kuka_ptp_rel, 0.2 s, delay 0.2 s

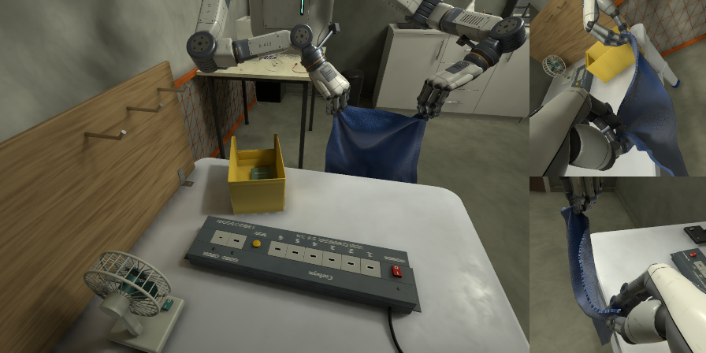R joints 49 5 -94 114 32 -67 67, 191 182 936, -35 16 -92, 64 76 -11, 0, tips 15 41 124, 23 53 126, 4 52 126, -13 47 122, -27 49 110. L joints -49 48 52 91 105 -93 -99, 186 427 939, 4 -8 -100, -38 92 -9, 0, tips 17 -43 123, 21 -59 125, 4 -56 125, -13 -52 122, -27 -55 110. Torso joints 670. Camera 959 167 1259, -75 -22 -62, -25 97 -3

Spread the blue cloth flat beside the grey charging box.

R: PTP_REL {A1 0.04, A2 -0.08, A3 0.01, A4 -0.01, A5 0.03, A6 -0.06, A7 0.05}
SET_torso({t1 -17.4})
